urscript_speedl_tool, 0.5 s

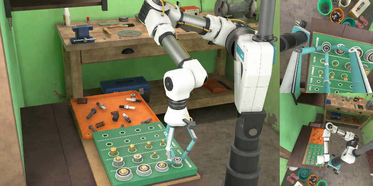R 122 757 1111, 1 100 0, -100 1 0, 24, tips 0 -22 199, 19 11 199, -9 6 197. Base. Camera 825, 0 41 91, 100 1 0

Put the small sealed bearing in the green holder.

speedl(in_tool([0.001, 0.000, 0.016, 0.00, 0.00, 0.00]), a=5)
rq_move(218)
set_thumb([-0.002, -0.027, 0.008])
set_index([0.030, 0.032, 0.013])
set_middle([-0.008, 0.003, 0.002])
set_base([0.000, 0.000, 0.000])
